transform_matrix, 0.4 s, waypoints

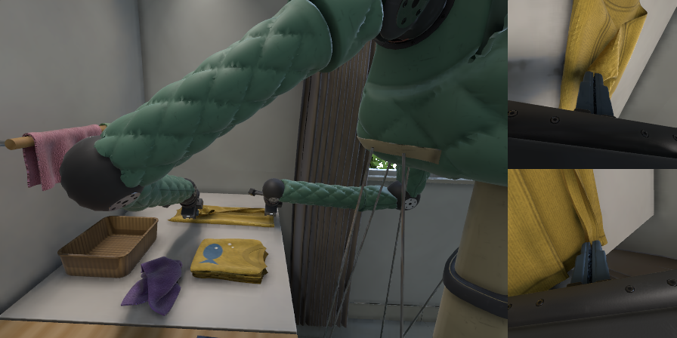R 609 -15 30, 56 -44 -70, 51 -49 71, 2. L 746 273 43, 53 -47 -71, 54 -46 71, 1. Base. Camera -176 723 494, 75 -61 -25, -63 -78 3
right matrix: 0.656 0.507 0.559 0.609 0.753 -0.492 -0.437 -0.015 0.053 0.708 -0.705 0.030; gripper: 0.002
left matrix: 0.656 0.536 0.532 0.746 0.755 -0.461 -0.466 0.273 -0.005 0.707 -0.707 0.043; gripper: 0.001
base: 0.000 0.000 0.000

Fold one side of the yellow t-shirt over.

right matrix: 0.658 0.515 0.550 0.609 0.752 -0.493 -0.438 -0.015 0.045 0.702 -0.711 0.029; gripper: 0.000
left matrix: 0.655 0.542 0.527 0.746 0.756 -0.467 -0.459 0.273 -0.003 0.699 -0.715 0.037; gripper: 0.000
